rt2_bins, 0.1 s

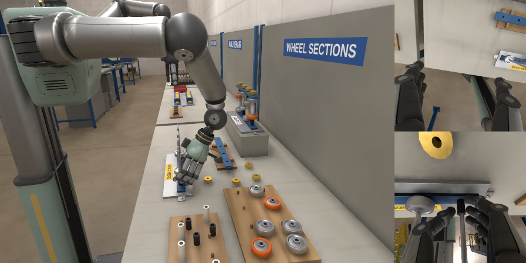R 389 -169 48, -54 -2 -84, 4 -100 0, 18, tips 0 -18 145, 23 16 147, 0 18 147, -23 17 147. L 425 331 301, 0 0 -100, 0 -100 0, 126, tips 0 76 145, 23 -74 147, 0 -74 147, -23 -74 147. Base. Camera 332 -915 488, 15 93 -35, 98 -17 -5

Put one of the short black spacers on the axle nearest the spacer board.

0 128 128 129 128 128 128 174 128 128 128 128 128 128 128 128 129 128 128 128 128 128 128 128 128 128 0 128 128 128 128 128 128 128 128 128 128 128 128 128 128 128
